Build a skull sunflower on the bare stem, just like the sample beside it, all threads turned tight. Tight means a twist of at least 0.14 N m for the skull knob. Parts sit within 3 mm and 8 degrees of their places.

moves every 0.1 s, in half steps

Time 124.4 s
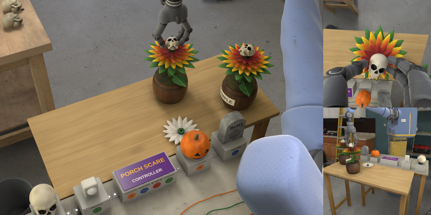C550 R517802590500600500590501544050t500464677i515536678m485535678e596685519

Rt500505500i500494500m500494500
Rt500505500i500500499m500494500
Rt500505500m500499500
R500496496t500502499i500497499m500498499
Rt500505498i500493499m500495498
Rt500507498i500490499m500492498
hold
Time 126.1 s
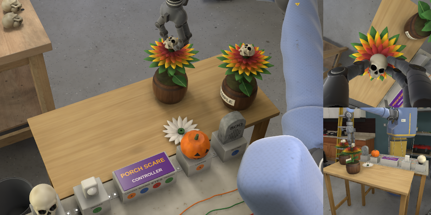C550 R517802591500600500571500430042t500468676i515534678m485532678e598694521

R502498498500600502500e496516504
R502498498500600502500
R502498498500600502500
R502498498500600500500
R502498498500600500500e496514502
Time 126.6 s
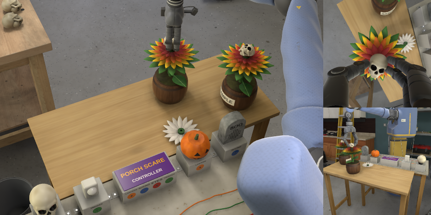C550 R518802591500600500487500401042t500469676i515534678m485532678e599698521

R502498498502600500500
R504498498502600500500
R504498498500598502500
R502498496500600502500e498512502
R502498496500598500500
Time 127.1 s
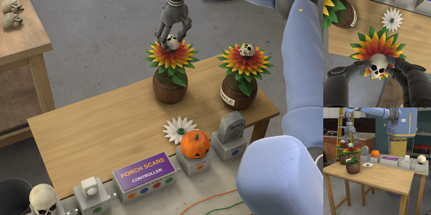C550 R518802591499600500414499449042t500469676i515534678m485532678e601702522

R502498496500598500500
R502498496500598500500e494510502
R502498496500596500500
R502498496500596500500e494502500
R502498496500596500500
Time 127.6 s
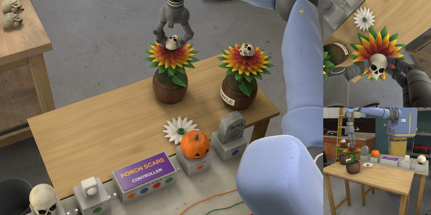C550 R518802590499600500407500536042t500468676i515534678m485532678e602703522

R502498496500596500500e488502502
R502498494500596500500
R502498494500594500500e490502502
R502498496500594500500
R502498496500584500500e486500502
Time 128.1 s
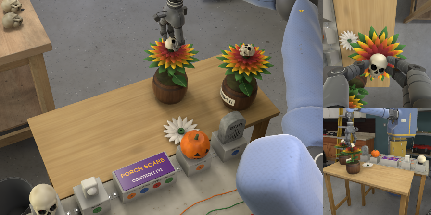C550 R518802590499600500468500595042t500468676i515534678m485532678e602703522

R502498494500550500500
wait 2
Rt500506499i500493499
Rt500503499i500497499m500497499
Rt500499500i500501500m500501500
Rt500498500i500502500m500502500
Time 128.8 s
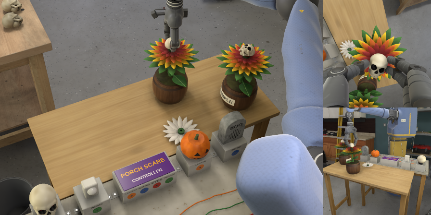C550 R517802590499600500489500599044t500467676i515535678m485533678e602703522

Rt500497500i500503500m500503500
Rt500496500i500504500m500504500
R502498496t500490500i500509500m500509500
Rt500487501i500514500m500512500
Ri500508500
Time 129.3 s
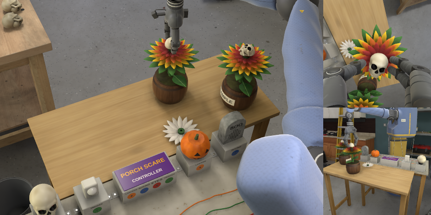C550 R518802590500600500489500599066t500456677i515546679m485543678e602703522

Rt500494500
Ri500499500m500502500
R502496496500484500500
R502496496500460500500
R504496498500434500500
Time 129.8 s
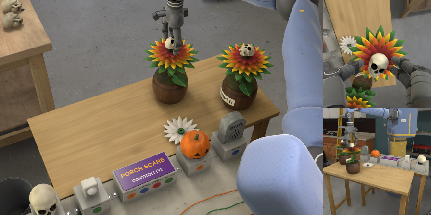C550 R518802590500600500470500595072t500452676i515547679m485546678e602703522

R504496498502414500500e484492502
R504496498502404500500
R502494498502404500500
R504496498500406498500e484492500
R502496500500404498500
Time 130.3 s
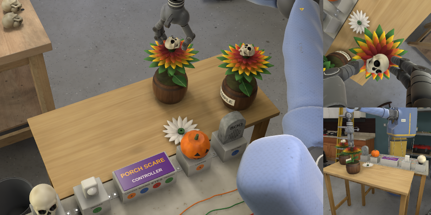C550 R519802590500600500407500538072t500452676i515547679m485546678e602700521

R500494500500402500500
R502496500502402500500e486490500
R502496500502402500500
R500494498502400500500
R500496498500402498500e478492500
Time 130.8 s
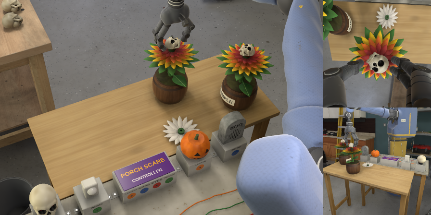C550 R518802591499600500414500449072t500452676i515547679m485546678e601697521

R500498500500400498500
R498496500502402500500e478484500
R498494498502400500500
R498492496502402500500
R498494496500402500500
